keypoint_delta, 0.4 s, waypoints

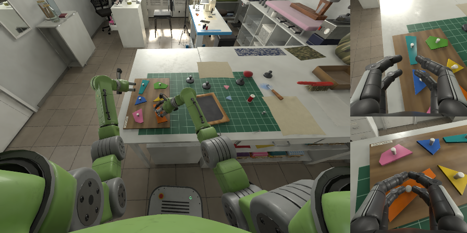R -112 627 484, -72 68 16, 22 0 98, 0, tips 18 -7 146, 18 6 147, -18 14 146, -18 -15 146. L -293 552 628, 17 67 72, 97 0 -22, 27, tips 18 22 147, 18 -22 146, -18 -22 146, -18 21 147. Base. Camera 675, 0 82 57, 100 0 0

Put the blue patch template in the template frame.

R500492499500499502500499502t500502499i500496497m500496498r500504498 L499501499506498501498498503t500500500i500500500m500500500r500500500
